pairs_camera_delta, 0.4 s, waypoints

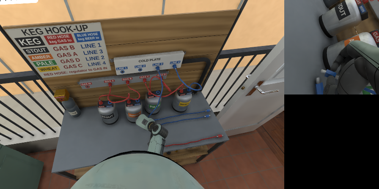R 13 215 998, 12 23 97, -83 -50 22, 5, tips 23 38 128, 24 72 130, 8 52 86, -14 49 76. Base. Camera 953, 0 -63 -78

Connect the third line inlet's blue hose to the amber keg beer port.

position x=+13 y=-29 z=-75 rotation rx=+12.1 ry=-1.1 rz=-5.9 grip=-5 thumb thumb_x=+1 thumb_y=+7 thumb_z=-3 index index_x=+1 index_y=-6 index_z=-2 middle middle_x=+0 middle_y=+0 middle_z=-4 ring ring_x=+0 ring_y=+1 ring_z=-4 | base forward=+0 left=+0 turn_left=+0.0
